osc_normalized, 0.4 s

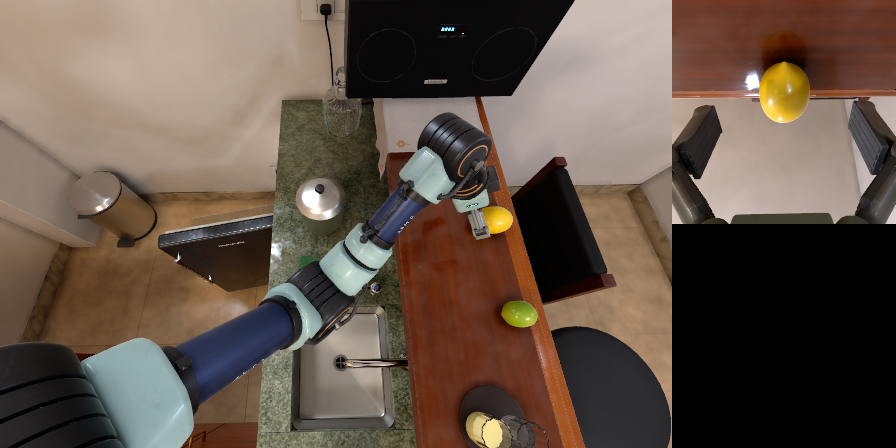R 480 324 1130, 50 2 -87, -5 100 0, 96. Base. Camera 201 60 1658, 1 41 -91, 100 -2 0

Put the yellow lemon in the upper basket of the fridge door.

[0.196, 0.011, -0.117, -0.001, 0.001, -0.014, -1.00, 0.000, 0.000, 0.000]
